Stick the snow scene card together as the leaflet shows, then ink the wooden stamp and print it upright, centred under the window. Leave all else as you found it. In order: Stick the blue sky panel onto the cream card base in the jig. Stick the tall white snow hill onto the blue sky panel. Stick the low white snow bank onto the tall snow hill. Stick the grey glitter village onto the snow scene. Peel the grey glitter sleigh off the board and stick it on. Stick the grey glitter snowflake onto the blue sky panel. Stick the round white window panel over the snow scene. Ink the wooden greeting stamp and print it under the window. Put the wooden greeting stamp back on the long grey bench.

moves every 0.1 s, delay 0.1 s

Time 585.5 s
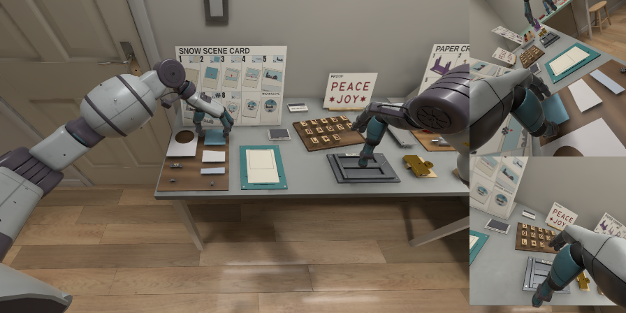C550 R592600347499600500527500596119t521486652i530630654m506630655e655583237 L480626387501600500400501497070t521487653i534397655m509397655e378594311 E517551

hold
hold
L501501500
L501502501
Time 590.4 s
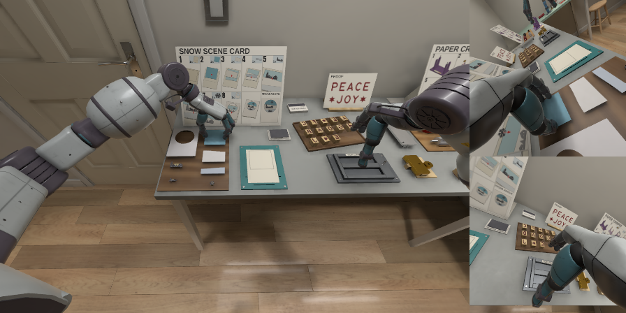C550 R591600347499600500527500596119t521486652i530630654m506630655e655583237 L482629388500600500400500497058t521482654i534405655m509402655e380595312 E517551

L508487495t500498500
L518487489
L528492483m500502500
L539496477
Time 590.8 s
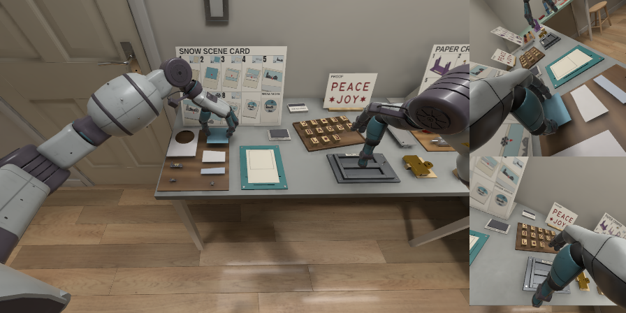C550 R592600347499600500527500596119t521486652i530630654m506630655e655583237 L487625385500600500400500497058t521482654i534405655m509403655e381594313 E517551

L544498473t500499500
L546500471
L546501471
L546500472
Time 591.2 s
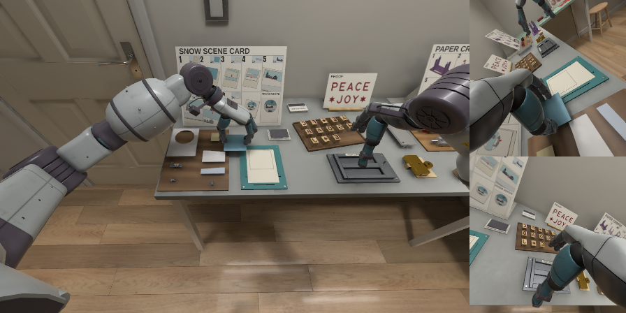C550 R591600347499600500527500596119t521486652i530630654m506630655e655583237 L507624373500600500400500497058t521482654i534405655m509403655e391599317 E517551

L544501473
L539503476
L532507479
L521510486
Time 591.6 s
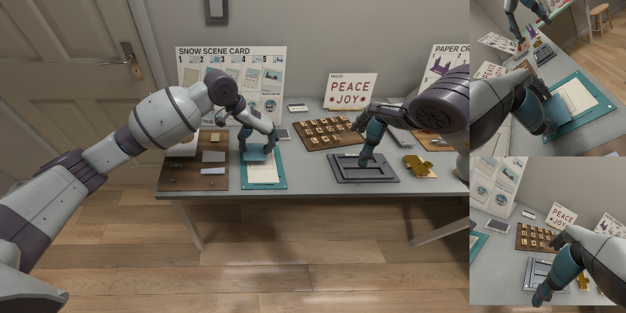C550 R591600347499600500527500596119t521486652i530630654m506630655e655583237 L522625365500600500400500497058t521482654i534405655m509403655e399603319 E517551

L511513492e505505499
L504509498
hold
L500500500
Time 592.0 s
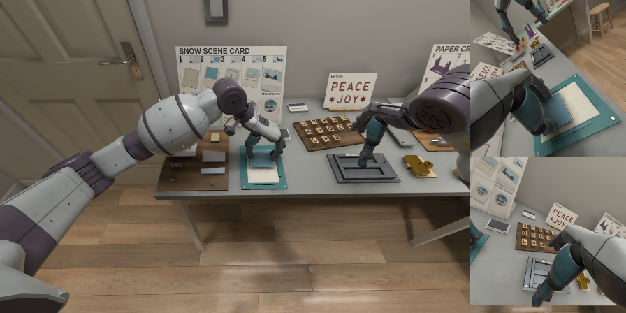C550 R591600347499600500527500596119t521486652i530630654m506630655e655583237 L526629362500600500400500497058t521482654i534405655m509403655e402605319 E517551

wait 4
L500501500
L501503499
L501504499
L500504499
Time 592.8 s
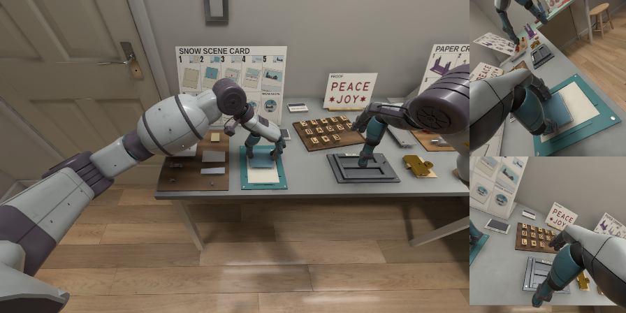C550 R591600347499600500527500596119t521486652i530630654m506630655e655583237 L526629362500600500400500497058t521482654i534405655m509403655e402605319 E517551

L500503500
L500503500
L500502500
hold
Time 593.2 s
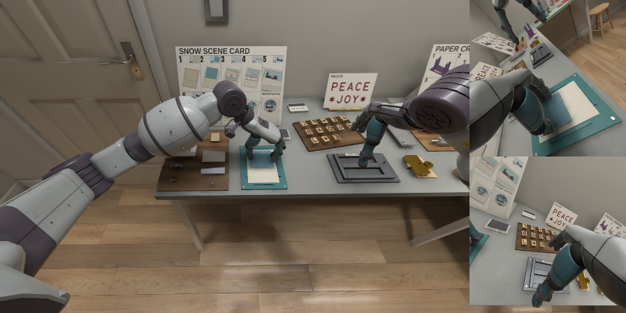C550 R591600347499600500527500596119t521486652i530630654m506630655e655583237 L526631361500600500400500497058t521482654i534405655m509403655e402606318 E517551

L500501500
L500502500
hold
L500500500
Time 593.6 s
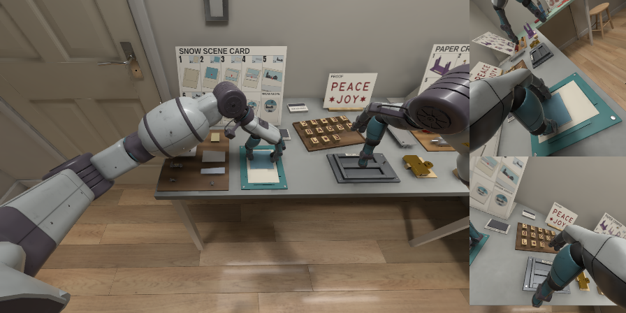C550 R591600347499600500527500596119t521486652i530630654m506630655e655583237 L526631362500600500400500497058t521482654i534405655m509403655e402606318 E517551

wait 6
Li500499500m500500499
Lt500500499i500497500m500499500
Lt500501500i500496500m500498500
Lt500501500i500496500
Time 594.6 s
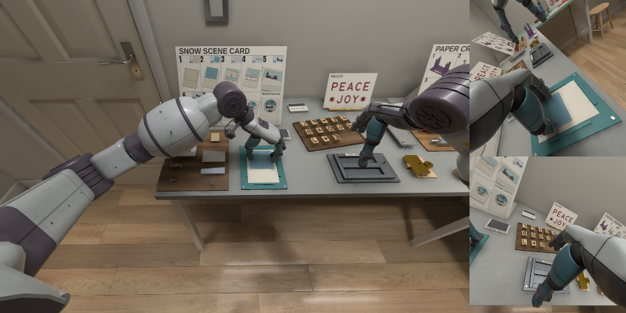C550 R591600347499600500527500596119t521486652i530630654m506630655e655583237 L526631361500600500400500497059t521482653i534404655m509402655e402606318 E517551

hold
Lm500499500
hold
Lm501499500
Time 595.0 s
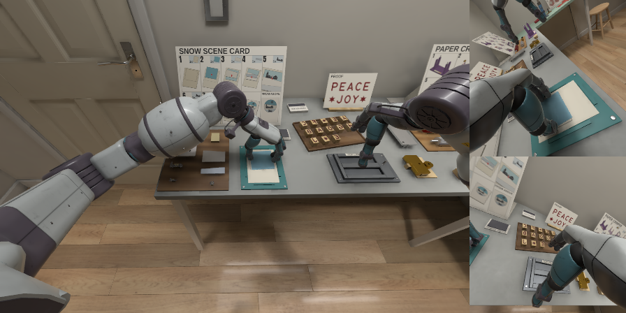C550 R591600347499600500527500596119t521486652i530630654m506630655e655583237 L526631361500600500400500497062t521483653i534401655m509401655e402606318 E517551

L500499500500500502500
L501499500500500503500t500498500i500501500m500501500
L502499500500500503500t500495500i500505500m500505500
hold
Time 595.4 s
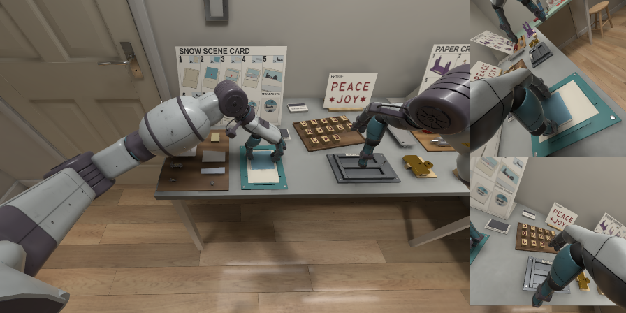C550 R591600347499600500527500596119t521486652i530630654m506630655e655583237 L526631361498600500400498497062t521483653i534401655m509401655e403606319 E517551

Lt500495500i500505500m500505500
Lt500499500i500501500m500501500
Lt500497500i500502500m500502500
hold
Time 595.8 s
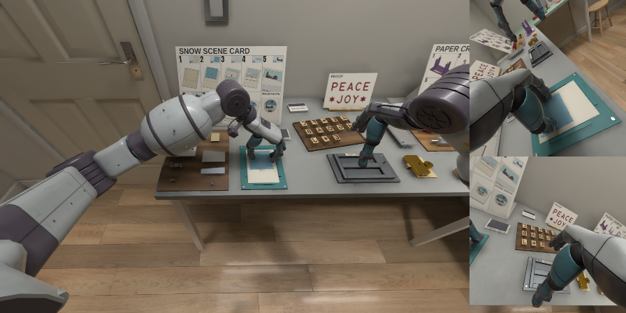C550 R591600347499600500527500596119t521486652i530630654m506630655e655583237 L527631361497600500400497497051t521478653i534406655m509406655e404605319 E517551

Li500502500m500502500
Li500501500
L501500500
L502500500
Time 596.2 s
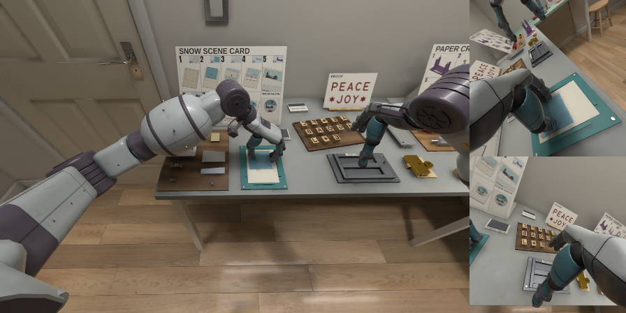C550 R591600347499600500527500596119t521486652i530630654m506630655e655583237 L527631361497600500400497497047t521476653i534408655m509408655e404605319 E517551

L502500500
L502500500
hold
hold
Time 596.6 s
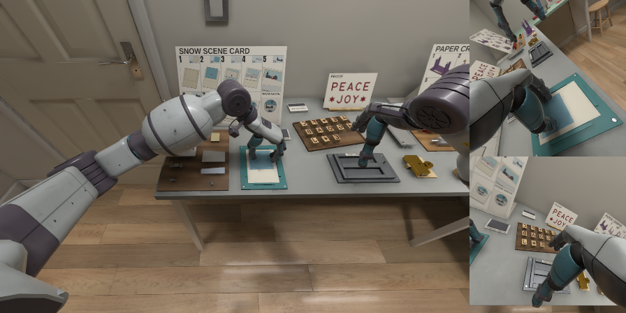C550 R591600347499600500527500596119t521486652i530630654m506630655e655583237 L527631361497600500400497497047t521476653i534408655m509408655e404606320 E517551

hold
hold
hold
Lm499500500
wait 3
L501500501500501500500
L501500502500502500500
Lm501500499
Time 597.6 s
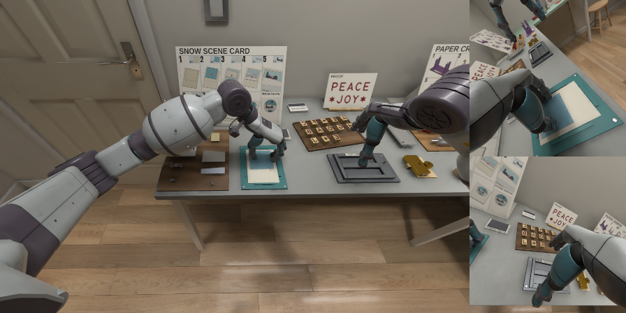C550 R591600347499600500527500596119t521486652i530630654m506630655e655583237 L528631362497600500400497499047t521476653i534408655m508408655e405605320 E517551

hold
hold
hold
hold
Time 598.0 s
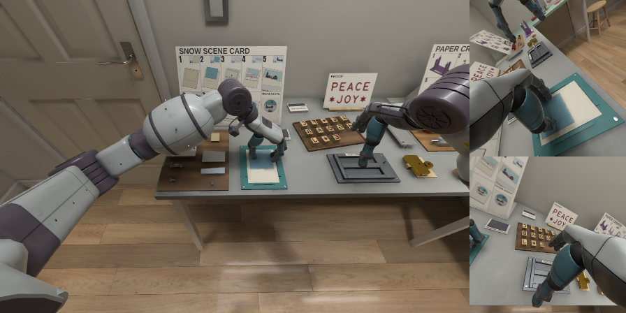C550 R591600347499600500527500596119t521486652i530630654m506630655e655583237 L528631362497600500400497499047t521476653i534408655m509408654e405605320 E517551

hold
Lm500500501
hold
hold
hold
